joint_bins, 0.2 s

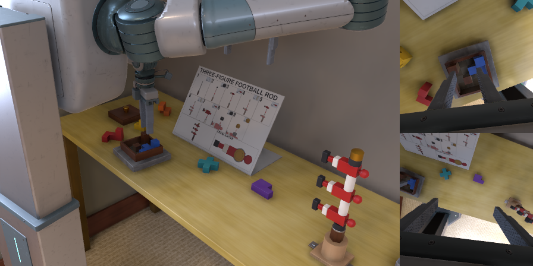R joints 108 58 -88 130 -72 97 -107, 444 -277 467, 0 0 -100, 0 -100 0, 128. L joints 67 32 -102 123 59 -81 70, 419 107 114, 0 0 -100, -43 -90 0, 46. Torso joints 843. Base. Camera -529 -828 813, 71 52 -48, 60 -80 3

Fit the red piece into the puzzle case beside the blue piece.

128 128 128 128 128 128 128 255 134 151 119 134 127 140 74 92 128 128 128 128
